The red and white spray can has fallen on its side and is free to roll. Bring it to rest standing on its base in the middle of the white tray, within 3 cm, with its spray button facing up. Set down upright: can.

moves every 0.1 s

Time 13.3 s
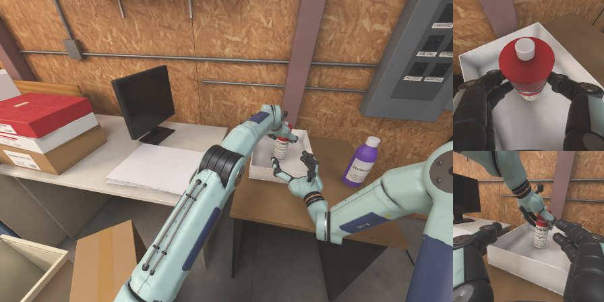C536 R564615396485490598599498515104t500436676i515563678m485563678e584541292 L573625454545570556578500437065t500546676i515459678m485458678e497576338

Lt500511500i500486500m500488500
L499498499t500511500i500487500m500488500
L497494496t500511500i500489500m500489500
L494488492t500508500i500491500m500491500
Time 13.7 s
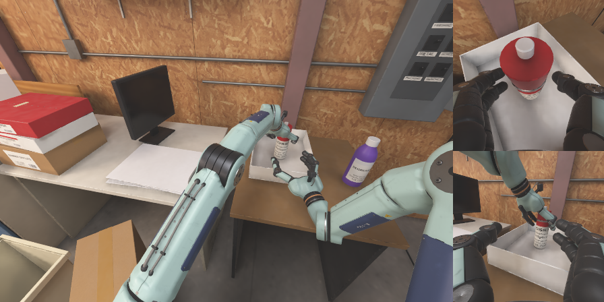C536 R564615396485490598599498515104t500436676i515563678m485563678e584541292 L572624453545569556578500437094t500560677i515444678m485444678e497574337

L489479487t500504500
L486473483
L483466479
L481461476
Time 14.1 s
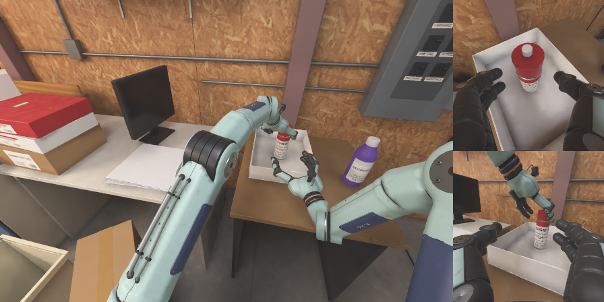C536 R564615396485490598599498515104t500436676i515563678m485563678e584541292 L566612446545569556578500437100t500562676i515440678m485440678e492561331

L481458475
L481460477
L484467481
L488474485
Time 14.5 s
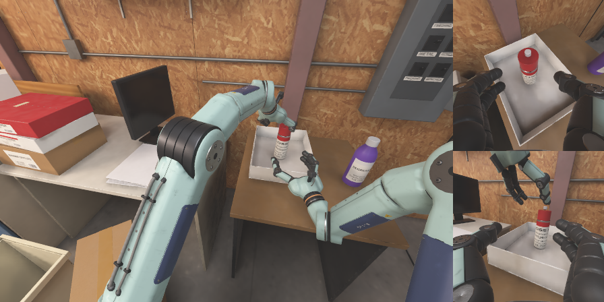C536 R564615396484490598599498515104t500436676i515563678m485563678e584541293 L559596437545569556578500437100t500562676i515440678m485440678e484548321

L493485492
hold
R500500500
hold
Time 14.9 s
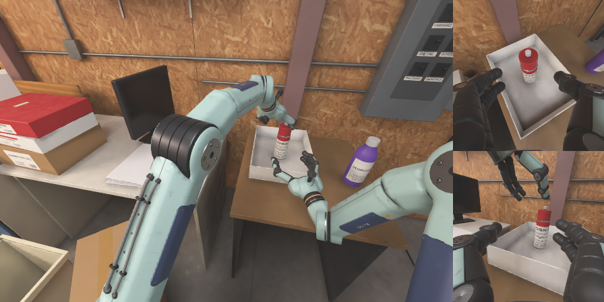C536 R564615396485490598599498515104t500436676i515563678m485563678e584541292 L558594435545570556578500437100t500562676i515440678m485440678e483546319

hold
hold
hold
hold
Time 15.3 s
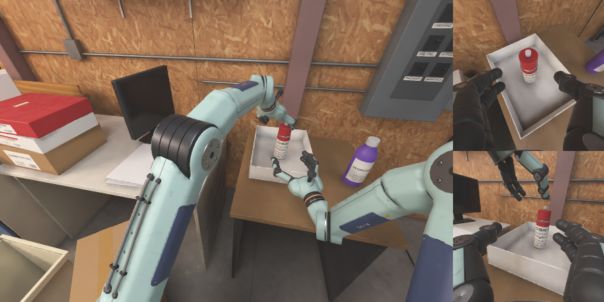C536 R564615396485490598599498515104t500436676i515563678m485563678e584541292 L558594436545570556578500437100t500562676i515440678m485440678e483546319

hold
hold
hold
hold
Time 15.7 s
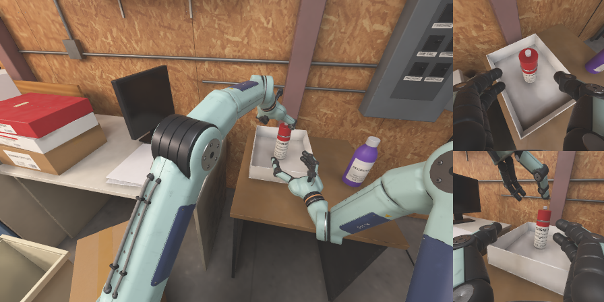C536 R564615396485490598599498515104t500436676i515563678m485563678e584541292 L558594436545570556578500437100t500562676i515440678m485440678e483546319

done
